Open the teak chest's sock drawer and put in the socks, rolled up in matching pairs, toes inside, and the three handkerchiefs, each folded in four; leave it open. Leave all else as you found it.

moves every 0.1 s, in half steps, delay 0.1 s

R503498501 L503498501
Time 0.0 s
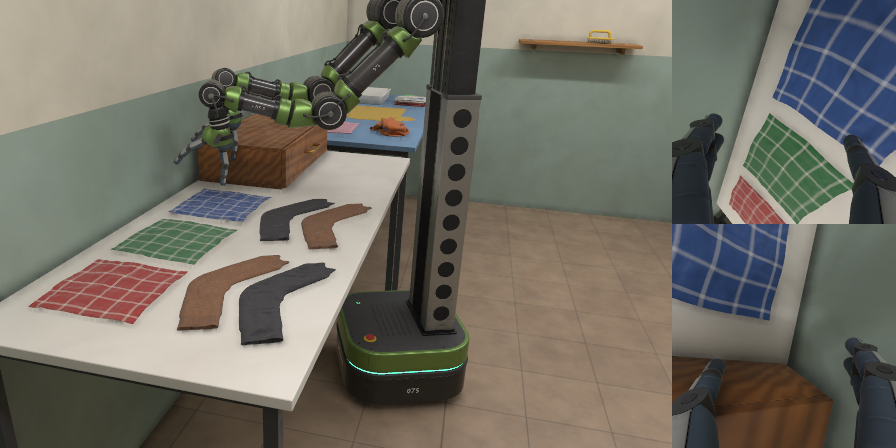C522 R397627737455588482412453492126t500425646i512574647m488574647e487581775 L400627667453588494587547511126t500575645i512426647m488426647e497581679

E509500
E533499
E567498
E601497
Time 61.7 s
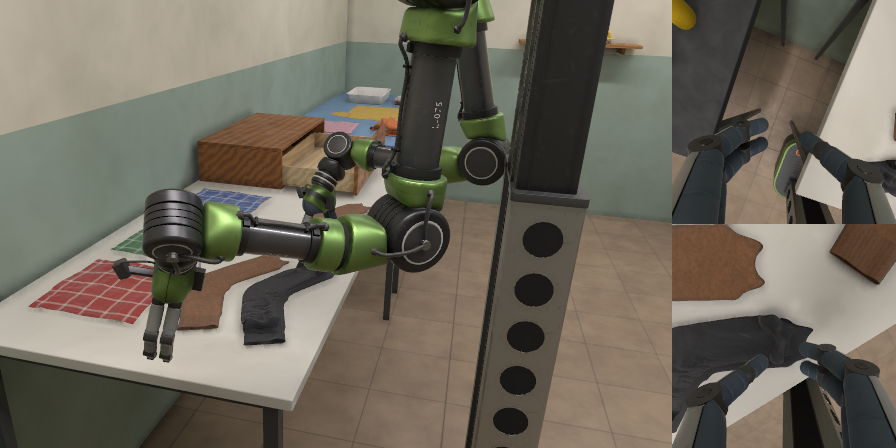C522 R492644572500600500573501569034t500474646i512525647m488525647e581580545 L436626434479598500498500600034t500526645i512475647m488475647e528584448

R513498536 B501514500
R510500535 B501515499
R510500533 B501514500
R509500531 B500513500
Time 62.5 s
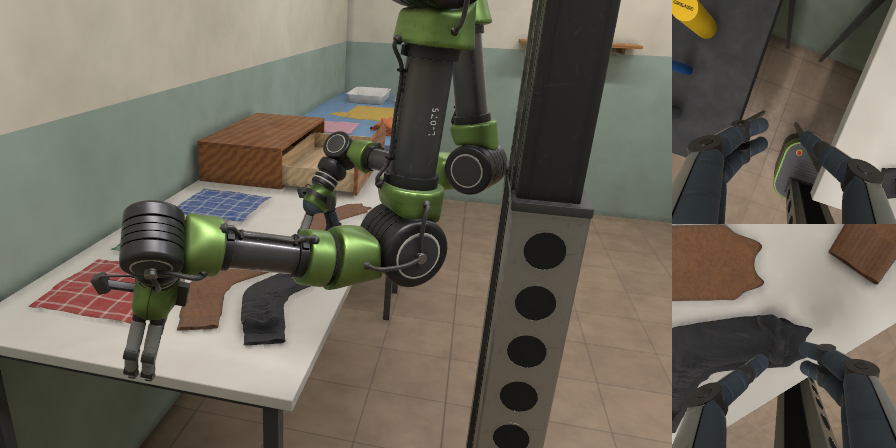C522 R492644572500600500573500569034t500474646i512525647m488525647e573581531 L433626423479598500498500600034t500526645i512475647m488475647e525584437

R508498525 B501510500
R508500523 B501509500
R508500523 B500509500
R508500523 B500509500
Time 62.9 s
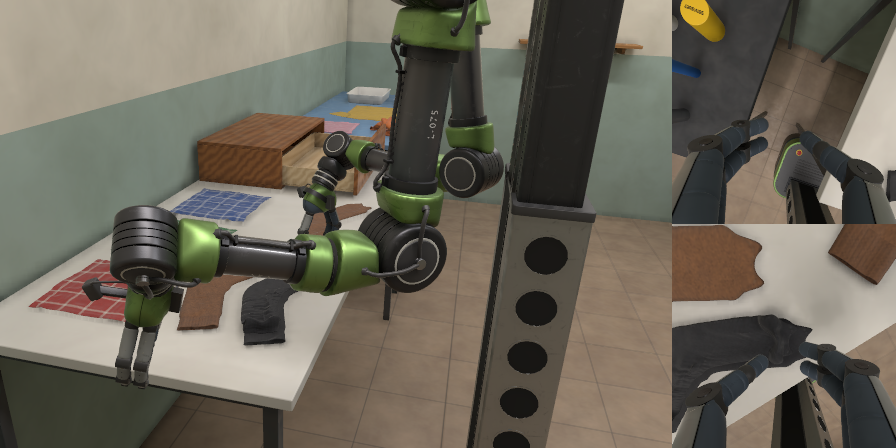C522 R492644572500600500573500569034t500474646i512525647m488525647e570581527 L432626418479598500498500600034t500526645i512475647m488475647e523584433

R509498520 B500508500
R508498517 B500507500
R506500515 B500506500
R506500515 B501506500
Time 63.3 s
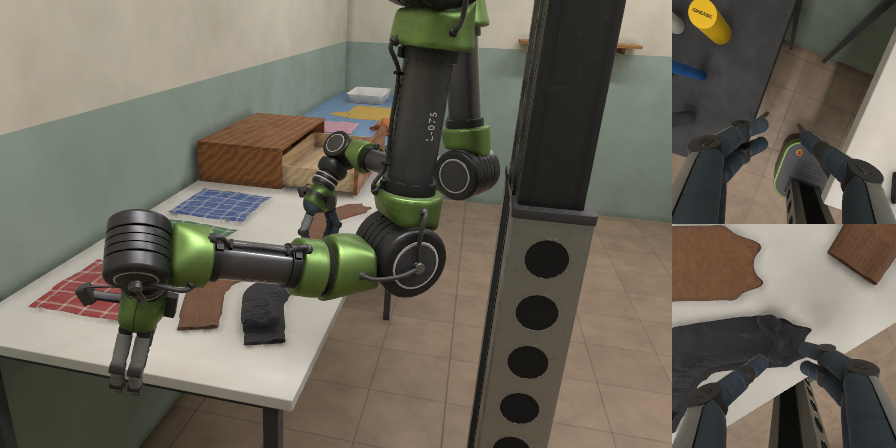C522 R493644572500600500573500569034t500474646i512525647m488525647e567582524 L432626415479598500498500600034t500526645i512475647m488475647e523584430

R505500513 B501505500
R505500511 B500504500
R504500509 B500503500
R504498507 B500503500
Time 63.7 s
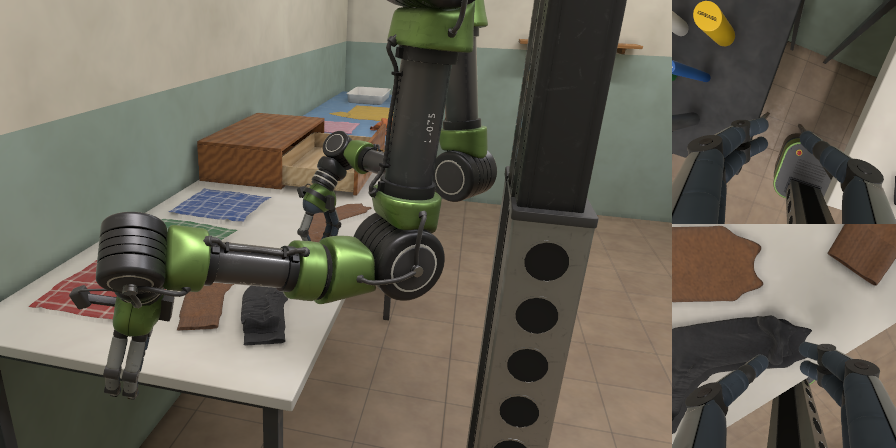C522 R492644572500600500573500569034t500474646i512525647m488525647e565582523 L431626413479598500498500600034t500526645i512475647m488475647e522584428

R503498505
B500502500
R503500503
hold
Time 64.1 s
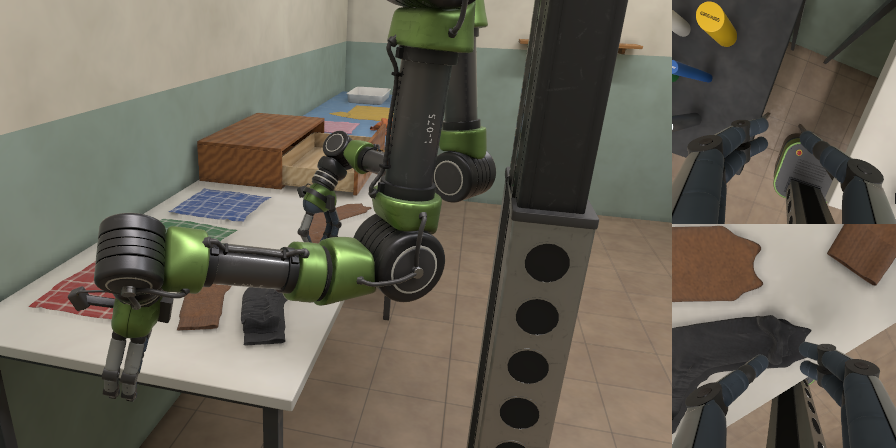C522 R492644572500600500573500569034t500474646i512525647m488525647e564582522 L431626412479598500498500600034t500526645i512475647m488475647e522584427

hold
hold
R506508501
R511518502499500502500t500502499i500499499m500498499
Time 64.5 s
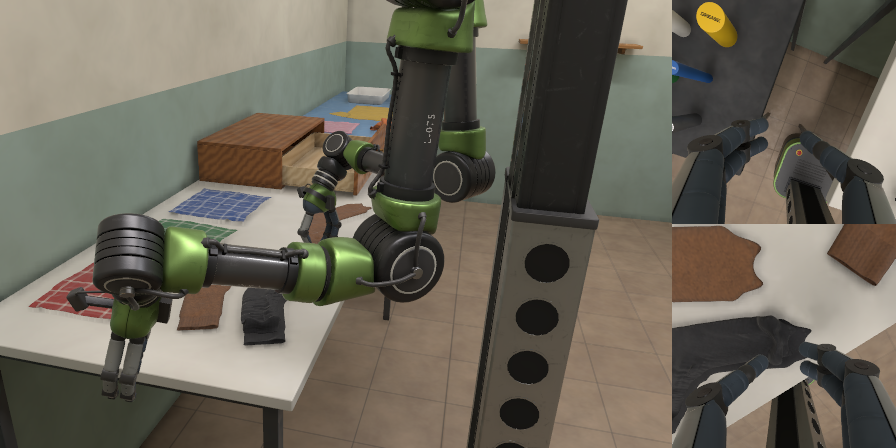C522 R492644572500600500573500569034t500474646i512525647m488525647e564582522 L430626412479598500498500600034t500526645i512475647m488475647e522584427

R517532504497500503500t500502500i500499500
R522542507495500505500t500501500m500499500
R524550507495500505500t500506498i500496499m500496499
R524552507495500505500t500502500i500498500m500498500
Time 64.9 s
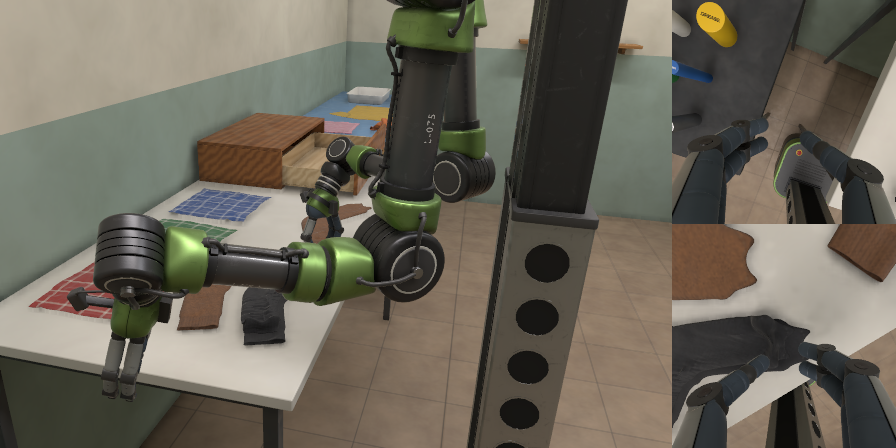C522 R494648573499600498573502569031t500476646i512524647m488523646e564582521 L430626412479598500498500600034t500526645i512475647m488475647e522584427

R522544505495500505500t500506498i500496499m500496499
R518534506t500499501i500501501m500501501
R511520503i500500501m500501501
hold
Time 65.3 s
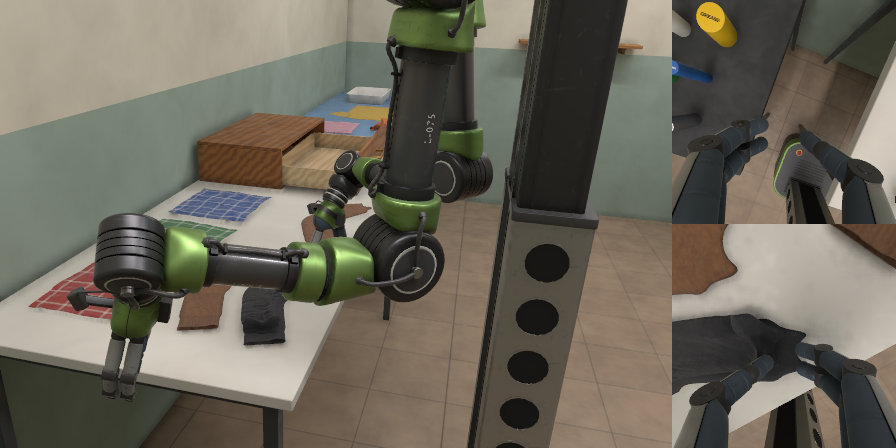C522 R498656574496600495573506569024t500480644i512521646m488520646e562582520 L430626412479598500498500600034t500526645i512475647m488475647e522584427

hold
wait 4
R501500498
hold
hold
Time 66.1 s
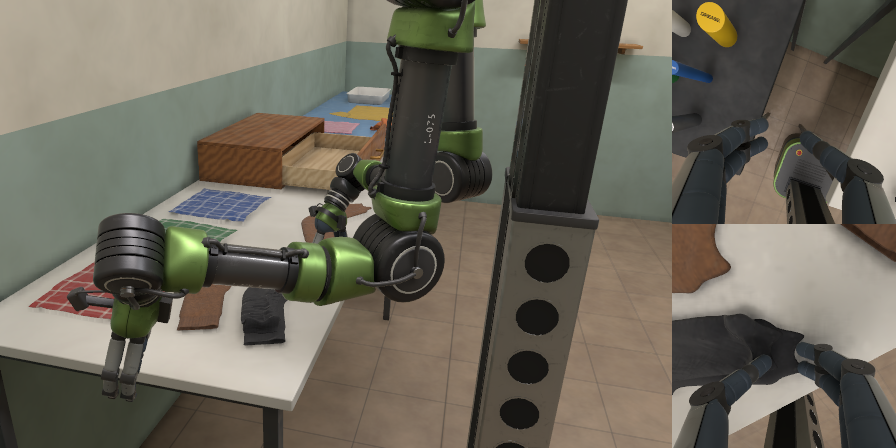C522 R498657574495600495573507569027t500478645i512522647m488522647e562582520 L430626412479598500498500600034t500526645i512475647m488475647e522584427

hold
R502498500
hold
R502500500
R502502500
hold
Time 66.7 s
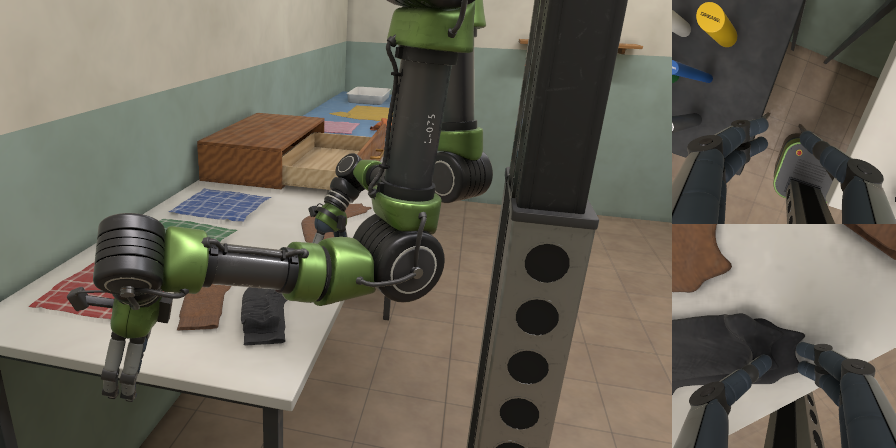C522 R498657574495600495573507569027t500478645i512522647m488522647e562582520 L430626412479598500498500600034t500526645i512475647m488475647e522584427

R502502500
hold
R502502500
R502502500
hold
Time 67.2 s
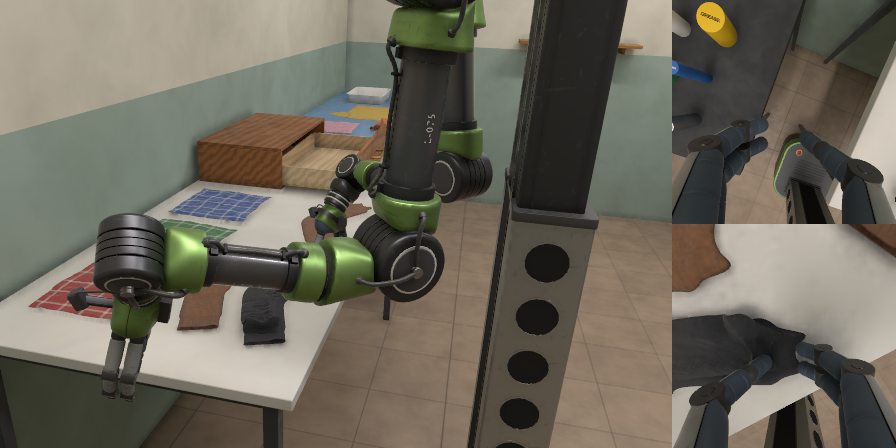C522 R498658574495600495573507569027t500478645i512522647m488522647e562582520 L430626412479598500498500600034t500526645i512475647m488475647e522584427

R502502500
hold
hold
hold
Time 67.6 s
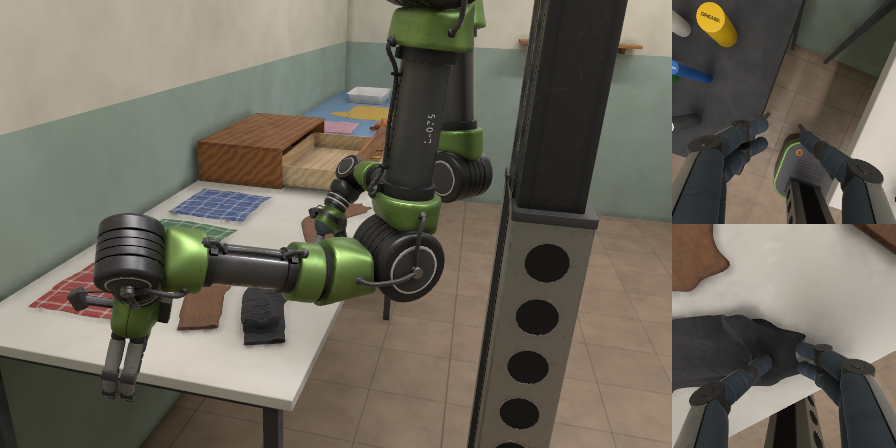C522 R498658574495600495573507569027t500478645i512522647m488522647e562582520 L430626412479598500498500600034t500526645i512475647m488475647e522584427

hold
Rt500499500
hold
R502502500
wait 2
Rt500504500i500495500m500495500
Rt500505500i500494500m500494500
Rt500505500i500494500
Rt500505500i500494500m500494500
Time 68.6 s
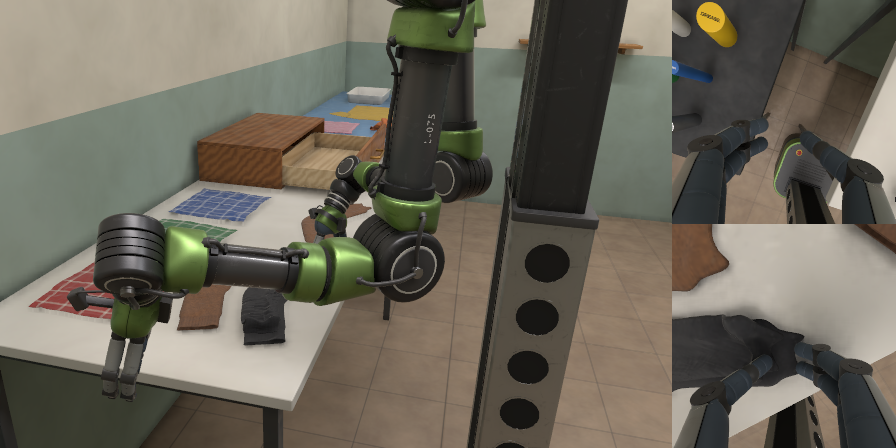C522 R498658573495600495573506569022t500479645i512519647m488519647e562582520 L430626412479598500498500600034t500526645i512475647m488475647e522584427

Rt500505500i500494500m500494500
Rt500505500i500494500m500494500
Rt500505500i500493500m500494500
Rt500505500i500493500m500494500
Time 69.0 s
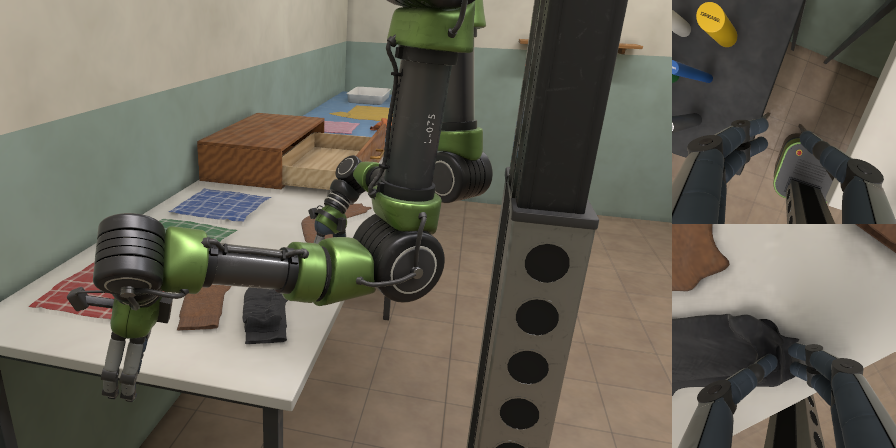C522 R498658573495600495573507569011t500485646i512512647m488512647e562582520 L430626412479598500498500600034t500526645i512475647m488475647e522584427

Rt500505500i500493499m500494500
Rt500505500i500493499m500494499
Rt500506500i500493499m500494499
R502502501t500506500m500494500
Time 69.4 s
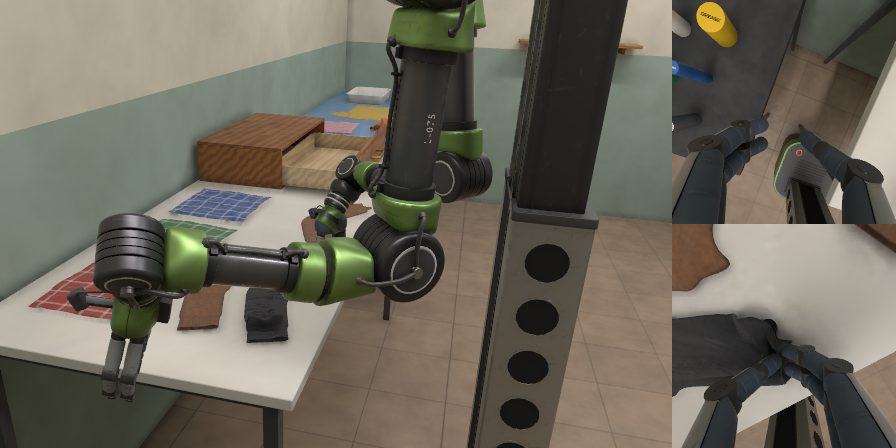C522 R498658573495600495573507569000t500489646i512505647m488507647e562582520 L430626412479598500498500600034t500526645i512475647m488475647e522584427

Rt500507497i500495498m500495498
Rt500520490i500484492m500485493
Rt500530481i500475486m500476486
Rt500533478i500473483m500474484
R502500500i500473484
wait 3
R500496500503500497500
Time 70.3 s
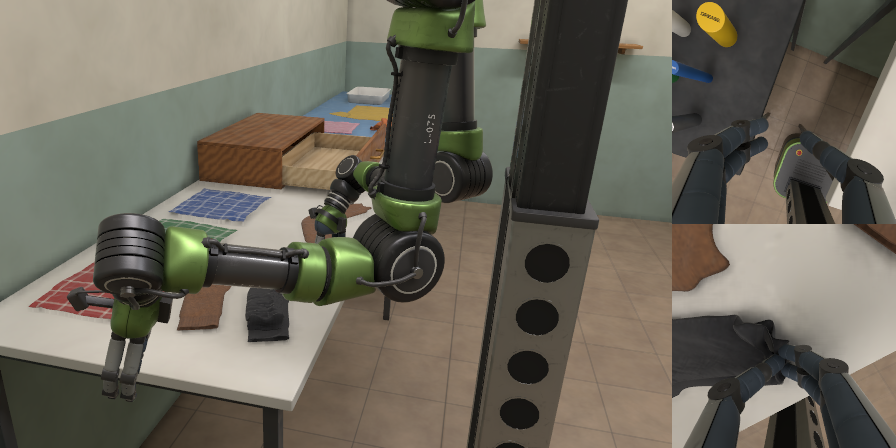C522 R498658573495600495573507568000t500492645i512503647m488503647e562582520 L430626412479598500498500600034t500526645i512475647m488475647e522584427

R498490499508500492500
R493482496513500487500
R490478492520500481500
R489476488523500476500
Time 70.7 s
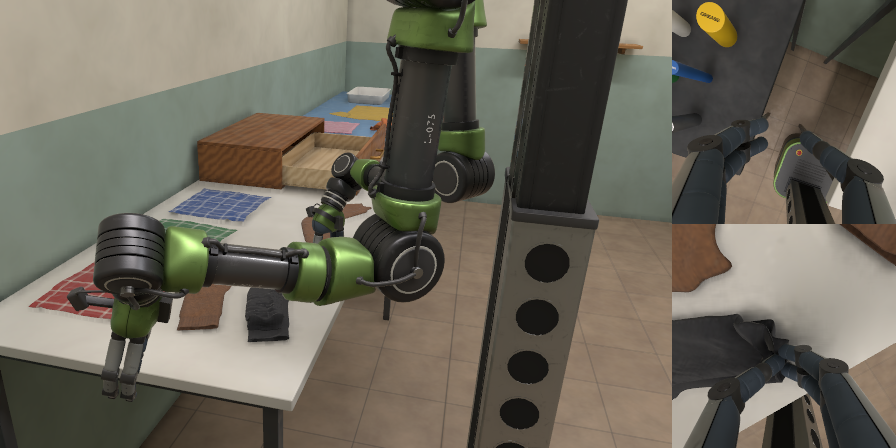C522 R498657573501600500573499569000t500492645i512503647m488503647e563582520 L430626412479598500498500600034t500526645i512475647m488475647e522584427

R488478486526498473500
R487478487528498471500t500531479
R487480487528500471500
R484482485528500471500
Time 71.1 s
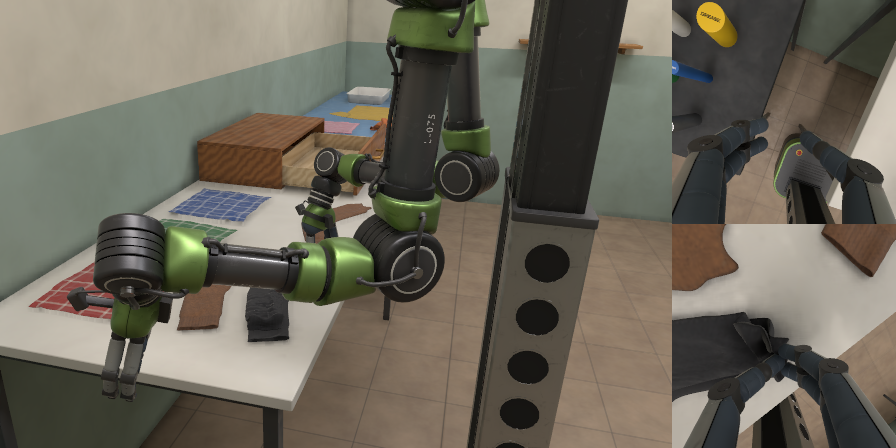C522 R496653572516597516570477567000t500492645i512503647m488503647e567582523 L430626412479598500498500600034t500526645i512475647m488475647e522584427

R486486483528500471500m500475485
R484490483530500470500
R484494483530500470500
R484496483530500470500
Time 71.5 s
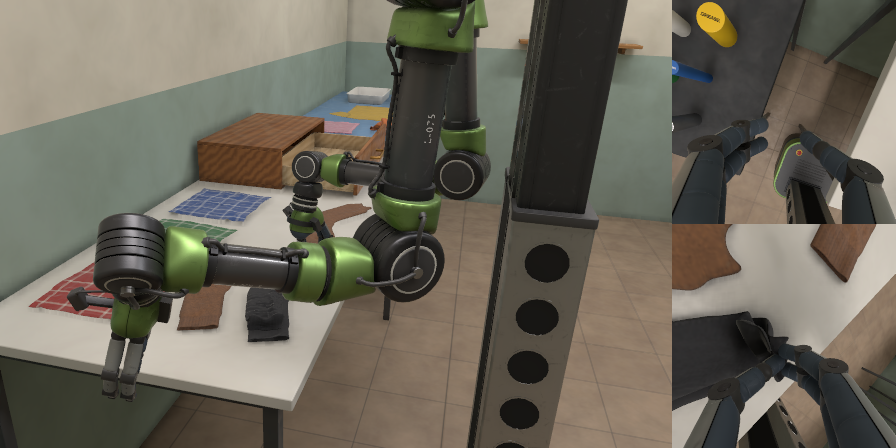C522 R493651569533589531564455562000t500492645i512503647m488503647e566583529 L430626412479598500498500600034t500526645i512475647m488475647e522584427

R484498483528500471500
R483500481528500471500
R483502479528500471500
R480504478530500470500
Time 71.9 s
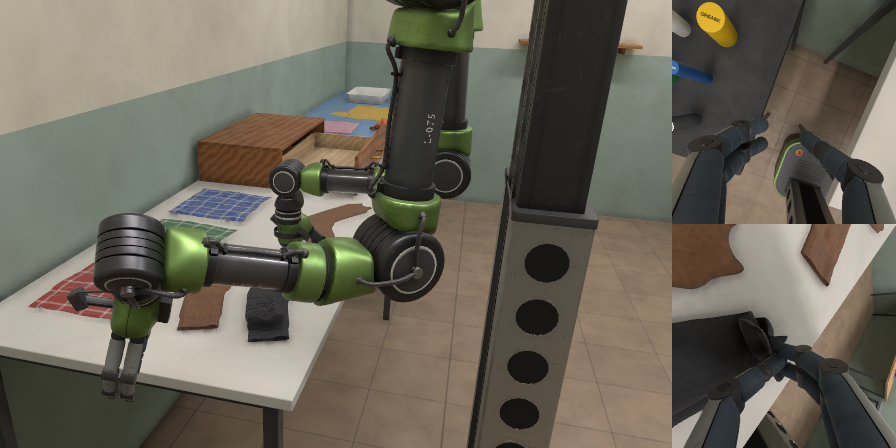C522 R491650567547576545555434552000t500493645i512503647m488503647e559584534 L430626412479598500498500600034t500526645i512475647m488475647e522584427

R478506478528500471500
R476510479526500473500
R478514478524500474500
R481516482520500479500
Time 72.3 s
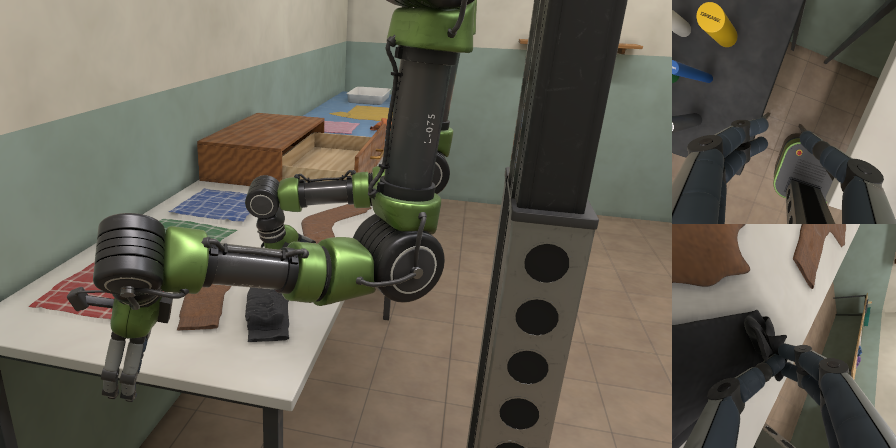C522 R487651563559558556542419540000t500493645i512503647m488503647e547584536 L430626412479598500498500600034t500526645i512475647m488475647e522584427

R486514485515500484500
R494508491508500492500
hold
hold
